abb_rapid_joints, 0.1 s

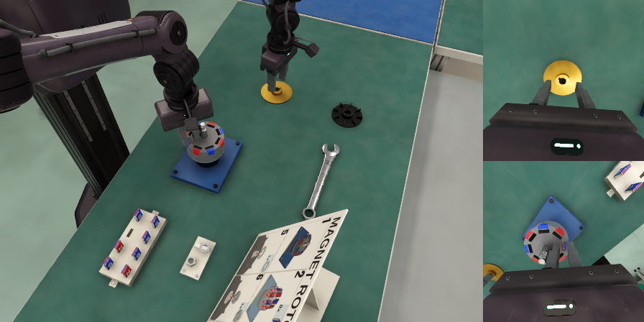R joints 114 8 -111 109 -66 17 40, 377 22 112, 0 0 -100, -49 -87 0, 15. L joints 116 73 -130 115 -73 0 132, 398 352 45, 0 0 -100, 4 -100 0, 48. Torso joints 731. Base. Camera 812 -339 812, -35 45 -82, 79 61 -1
T_ROB_R: MoveAbsJ [114.3,8.4,-110.7,109.4,-66.2,17.2,39.9], vmax, fine, tool0;
T_ROB_R: g_MoveTo 15.3;
T_ROB_L: MoveAbsJ [115.8,72.5,-130.2,114.6,-72.7,0.2,131.8], vmax, fine, tool0;
T_ROB_L: g_MoveTo 48.1;
Set_torso [730.6];
Set_base [0.0,0.0,0.0];

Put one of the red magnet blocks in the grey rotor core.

T_ROB_R: MoveAbsJ [114.6,9.0,-110.4,109.8,-66.3,17.4,40.0], vmax, fine, tool0;
Set_base [-0.1,-0.1,0.0];
